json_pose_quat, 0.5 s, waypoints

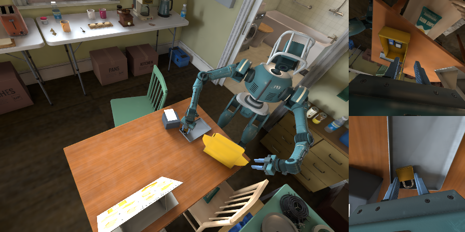R 551 -315 24, 1 1 -100, -3 100 1, 39. L 600 194 215, -6 -59 -81, 100 2 -9, 40. Base. Camera 1362 -53 1147, -59 -28 -76, -58 80 16
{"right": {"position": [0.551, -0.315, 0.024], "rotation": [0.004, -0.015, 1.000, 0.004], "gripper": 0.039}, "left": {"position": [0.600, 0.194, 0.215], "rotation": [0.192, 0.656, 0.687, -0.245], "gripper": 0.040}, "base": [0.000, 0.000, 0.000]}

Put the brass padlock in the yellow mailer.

{"right": {"position": [0.538, -0.299, 0.103], "gripper": 0.031}, "left": {"position": [0.599, 0.194, 0.216]}}
